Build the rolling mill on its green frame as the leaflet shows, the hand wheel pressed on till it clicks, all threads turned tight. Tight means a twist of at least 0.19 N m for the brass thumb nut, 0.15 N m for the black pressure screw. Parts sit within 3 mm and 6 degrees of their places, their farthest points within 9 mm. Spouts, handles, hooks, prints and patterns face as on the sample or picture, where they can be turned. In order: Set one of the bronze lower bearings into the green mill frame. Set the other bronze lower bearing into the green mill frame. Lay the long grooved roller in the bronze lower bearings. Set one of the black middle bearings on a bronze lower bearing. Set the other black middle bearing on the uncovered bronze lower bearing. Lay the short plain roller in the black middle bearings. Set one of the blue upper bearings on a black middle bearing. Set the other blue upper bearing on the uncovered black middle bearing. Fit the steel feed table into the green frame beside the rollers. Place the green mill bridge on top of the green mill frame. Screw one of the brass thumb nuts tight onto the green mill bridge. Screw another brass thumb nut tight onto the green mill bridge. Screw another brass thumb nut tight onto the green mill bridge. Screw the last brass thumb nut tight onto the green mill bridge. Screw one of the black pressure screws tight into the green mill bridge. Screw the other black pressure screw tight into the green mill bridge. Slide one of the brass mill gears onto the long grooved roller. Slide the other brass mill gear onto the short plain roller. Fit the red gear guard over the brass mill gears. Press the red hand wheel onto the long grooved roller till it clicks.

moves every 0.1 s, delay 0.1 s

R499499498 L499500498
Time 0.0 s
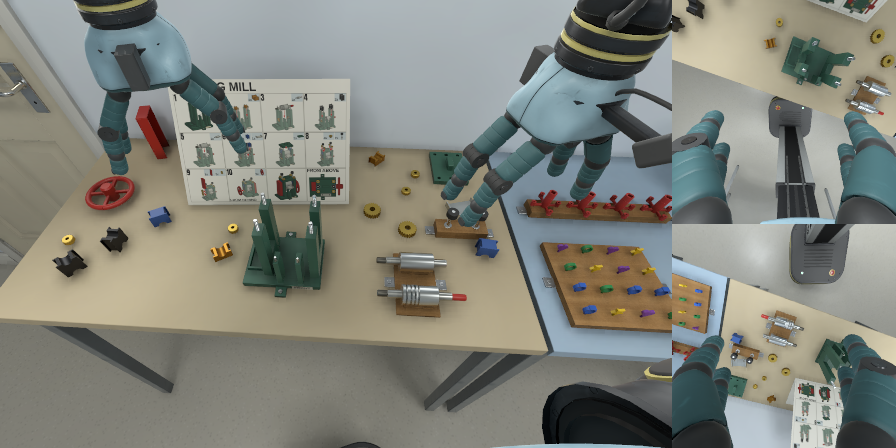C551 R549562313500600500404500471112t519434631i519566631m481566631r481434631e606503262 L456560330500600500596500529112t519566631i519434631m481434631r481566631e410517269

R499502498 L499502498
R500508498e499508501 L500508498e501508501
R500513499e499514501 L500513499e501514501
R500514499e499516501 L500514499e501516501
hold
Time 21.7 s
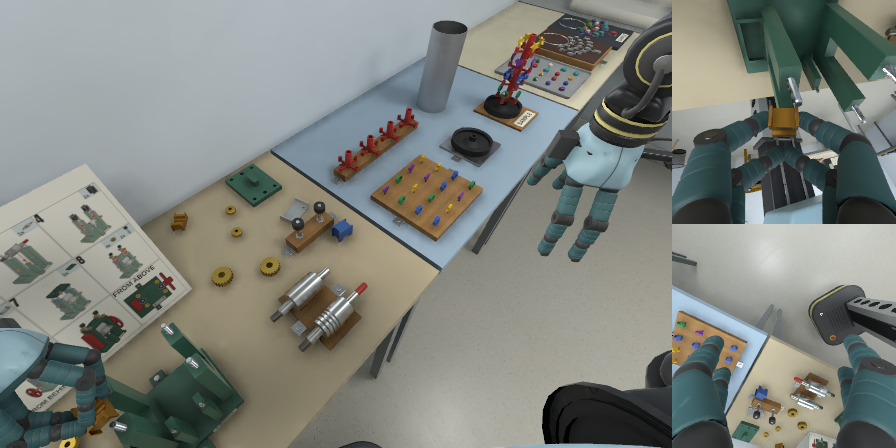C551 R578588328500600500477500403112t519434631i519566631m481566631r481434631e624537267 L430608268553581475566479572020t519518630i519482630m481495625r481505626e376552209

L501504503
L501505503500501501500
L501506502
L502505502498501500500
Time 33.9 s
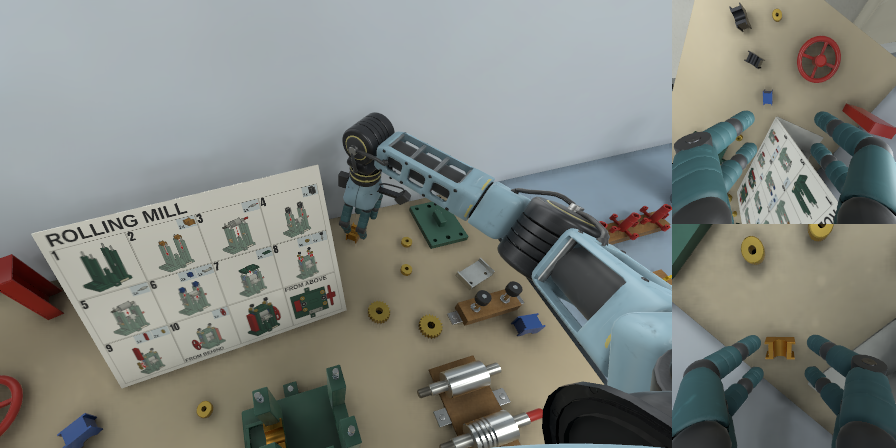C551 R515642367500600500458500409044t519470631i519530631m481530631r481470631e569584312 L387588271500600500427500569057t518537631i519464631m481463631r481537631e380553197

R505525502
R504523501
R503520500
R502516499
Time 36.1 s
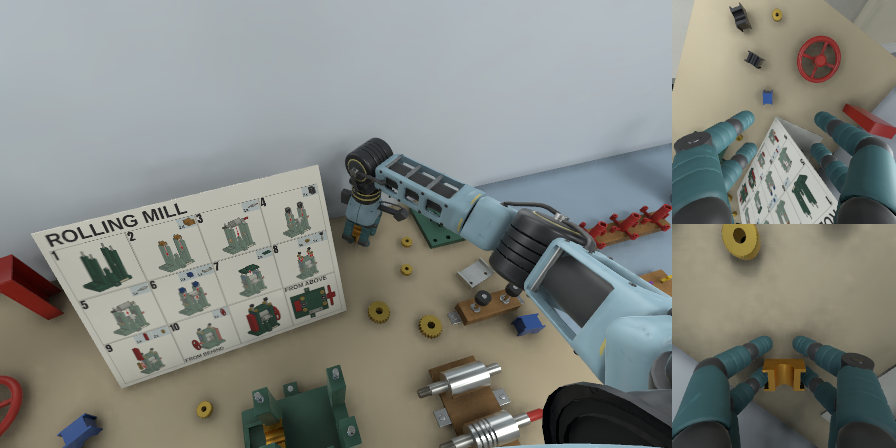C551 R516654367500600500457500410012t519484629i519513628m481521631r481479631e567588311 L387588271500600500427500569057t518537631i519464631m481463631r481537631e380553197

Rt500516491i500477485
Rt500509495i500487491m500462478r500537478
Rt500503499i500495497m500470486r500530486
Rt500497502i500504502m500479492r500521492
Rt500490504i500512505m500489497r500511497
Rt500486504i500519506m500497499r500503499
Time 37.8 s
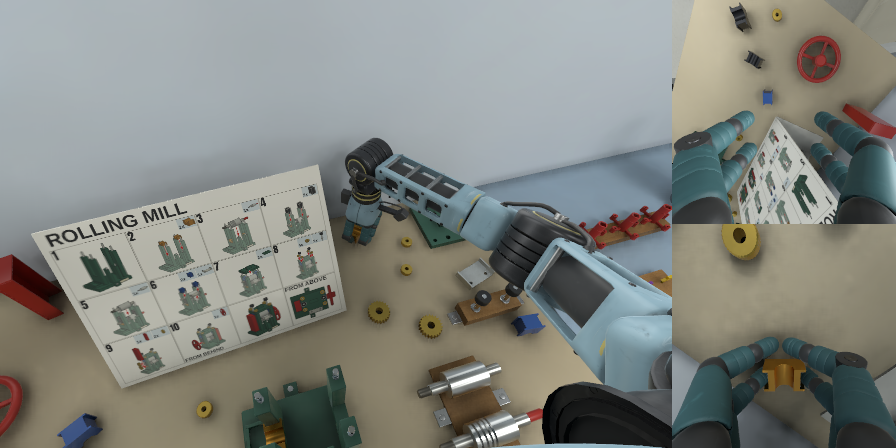C551 R516654367500600500457500410008t519485628i519509626m481522631r481478631e567588311 L387588271500600500427500569057t518537631i519464631m481463631r481537631e380553197

Rt500521489i500471482m500460477r500540477
Rt500520489i500472482m500459475r500541475
Rt500511494i500484489m500460476r500540476
Rt500505498i500492496m500466483r500534483
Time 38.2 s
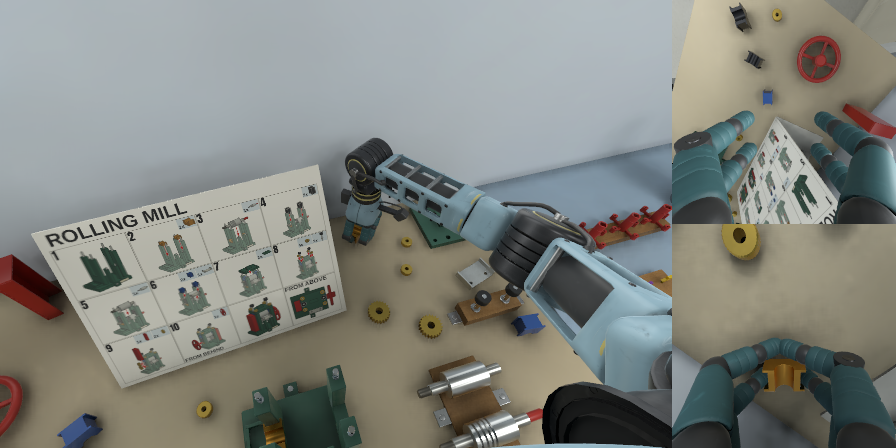C551 R516654367500600500457500410000t519492625i519503622m481521631r481479630e567588311 L387588271500600500427500569057t518537631i519464631m481463631r481537631e380553197

Rt500499501i500500501m500475489r500525489
Rt500493503i500509504m500484494r500516494
Rt500487505i500517507m500494499r500506499
Rt500488504i500518506m500496499r500503499
Rt500502499i500498499m500481493r500519493
Rt500518492i500476487m500465483r500534483
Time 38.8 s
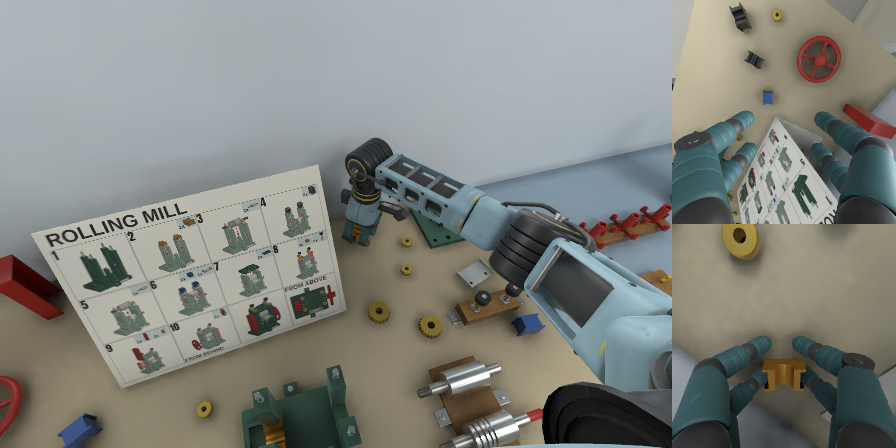C551 R516654367500600500457500410022t519480630i519517629m481522631r481478631e567588311 L387588271500600500427500569057t518537631i519464631m481463631r481537631e380553197

Rt500524487i500467479m500459475r500541475
Rt500516492i500476485
Rt500508496i500488493m500463479r500538479
Rt500502500i500496499m500471486r500530486
Rt500496502i500505503m500479492r500521492
Rt500490504i500513505m500489496r500511496
Rt500487505i500519507m500497499r500504499
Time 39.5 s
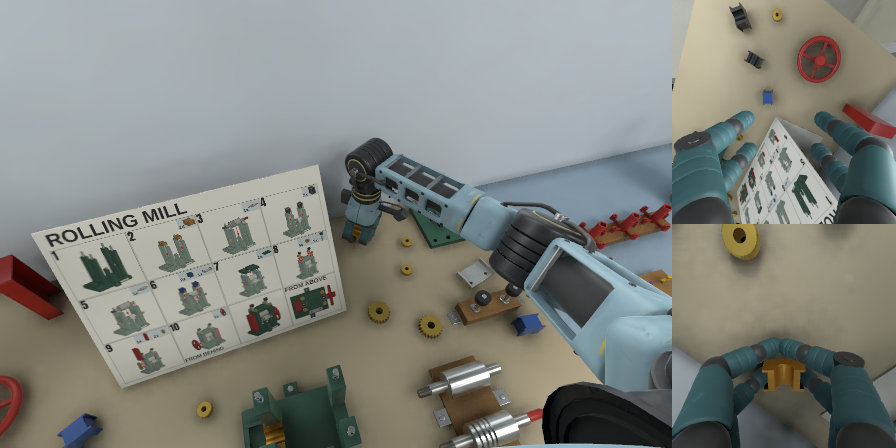C551 R516654367500600500457500410000t519490626i519503623m481521631r481479631e567588311 L387588271500600500427500569057t518537631i519464631m481463631r481537631e380553197

Rt500499500i500501500m500481493r500519493
Rt500515493i500480489m500466483r500534483
Rt500523488i500469480m500459475r500541475
Rt500517491i500477485
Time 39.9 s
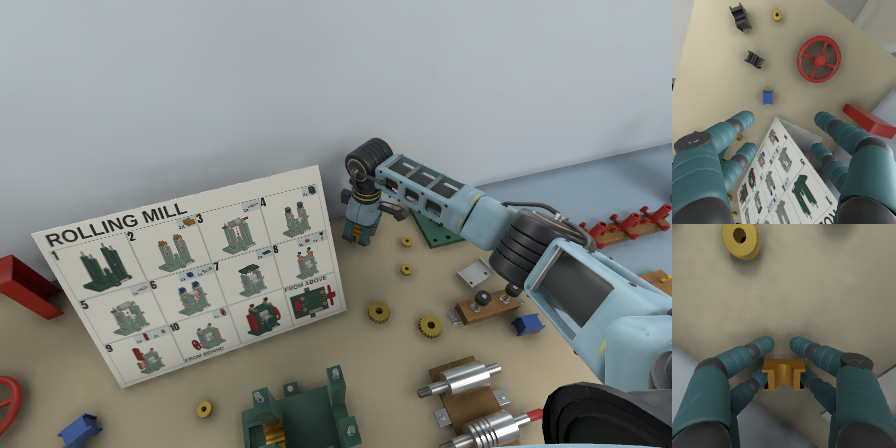C551 R516654367500600500457500410005t519487627i519509625m481521631r481479631e567588311 L387588271500600500427500569057t518537631i519464631m481463631r481537631e380553197

Rt500508496i500488493m500463479r500538479
Rt500502499i500497499m500471486r500530486
Rt500496502i500505503m500479492r500521492
Rt500490505i500513506m500489497r500511497
Rt500487505i500519507m500497499r500504499
Rt500499500i500501501m500481493r500519493
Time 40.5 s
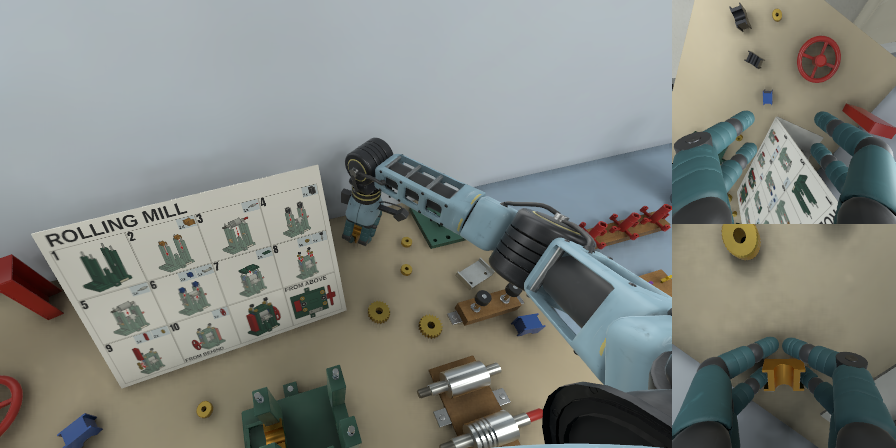C551 R516654367500600500457500410008t519485628i519509626m481521631r481478631e567588311 L387588271500600500427500569057t518537631i519464631m481463631r481537631e380553197

Rt500516492i500480488m500466482r500534482
Rt500523488i500469480m500459475r500541475
Rt500516492i500477485
Rt500508496i500488493m500463479r500537479
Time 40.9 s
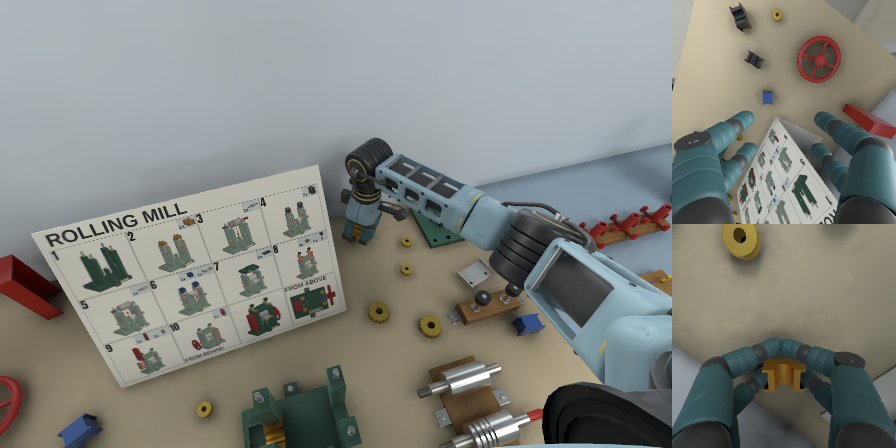C551 R516654367500600500457500410000t519492625i519503622m481521631r481479630e567588311 L387588271500600500427500569057t518537631i519464631m481463631r481537631e380553197

Rt500502500i500496499m500471486r500530486
Rt500496502i500505503m500479492r500521492
Rt500490504i500513506m500489497r500511497
R501495499t500487504i500519506m500497499r500504499
R501490499500501500500t500497501i500504502m500484495r500516495
R501480497500504500500t500513494i500482490m500468485r500532485
R502472494499510500500t500524488i500468480m500459475r500541475
